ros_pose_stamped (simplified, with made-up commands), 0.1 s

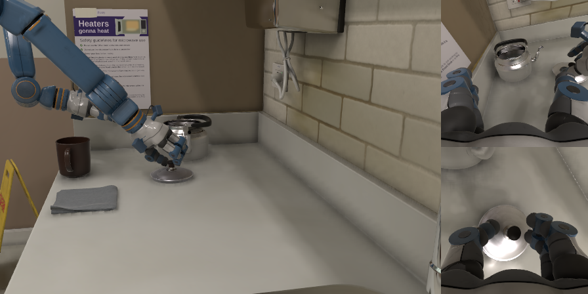R 716 -161 953, 65 16 -74, 59 -72 37, 37, tips 0 -33 117, 15 26 117, -16 27 117. L 578 11 1045, 97 6 -25, 3 -99 -12, 115, tips 0 72 115, 15 -71 117, -16 -71 117. Camera 615 -1250 1261, 20 95 -25, 98 -20 0
right_pose: {position: {x: 0.7164, y: -0.1612, z: 0.9530}, orientation: {x: 0.857, y: 0.369, z: 0.356, w: 0.060}}
right_gripper: {position: 0.0367}
right_thumb: {thumb_x: 0.0000, thumb_y: -0.0330, thumb_z: 0.1168}
right_index: {index_x: 0.0151, index_y: 0.0258, index_z: 0.1172}
right_middle: {middle_x: -0.0155, middle_y: 0.0266, middle_z: 0.1174}
left_pose: {position: {x: 0.5777, y: 0.0111, z: 1.0452}, orientation: {x: -0.789, y: 0.023, z: -0.612, w: 0.058}}
left_gripper: {position: 0.1146}
left_thumb: {thumb_x: 0.0000, thumb_y: 0.0720, thumb_z: 0.1153}
left_index: {index_x: 0.0152, index_y: -0.0706, index_z: 0.1173}
left_middle: {middle_x: -0.0156, middle_y: -0.0705, middle_z: 0.1173}

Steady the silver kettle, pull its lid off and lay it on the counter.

right_pose: {position: {x: 0.7209, y: -0.1570, z: 0.9815}, orientation: {x: 0.862, y: 0.348, z: 0.365, w: 0.042}}
right_gripper: {position: 0.0333}
right_thumb: {thumb_x: 0.0000, thumb_y: -0.0291, thumb_z: 0.1158}
right_index: {index_x: 0.0151, index_y: 0.0255, index_z: 0.1175}
right_middle: {middle_x: -0.0154, middle_y: 0.0263, middle_z: 0.1173}
left_pose: {position: {x: 0.5775, y: 0.0113, z: 1.0454}, orientation: {x: -0.789, y: 0.023, z: -0.612, w: 0.058}}
left_thumb: {thumb_x: 0.0000, thumb_y: 0.0711, thumb_z: 0.1160}
left_middle: {middle_x: -0.0153, middle_y: -0.0702, middle_z: 0.1174}
